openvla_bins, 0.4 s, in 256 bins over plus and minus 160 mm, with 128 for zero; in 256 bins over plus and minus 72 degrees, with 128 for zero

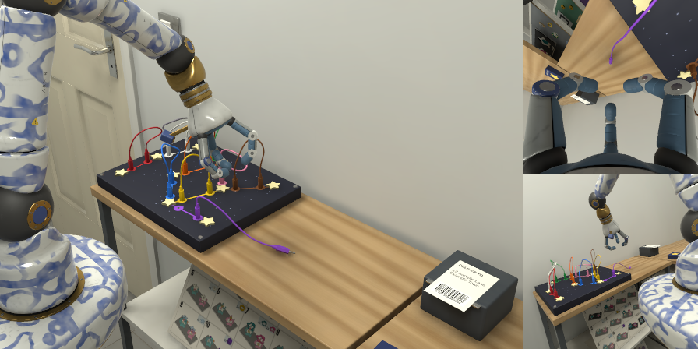R -54 -9 1270, 44 88 19, 50 -42 76, 40, tips 0 -28 133, 24 14 132, -24 14 133. Base. Camera 788, -2 -87 -50

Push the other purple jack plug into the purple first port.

175 157 112 93 61 110 72 128 128 128 128 128 128 128 128 128 128 128 128
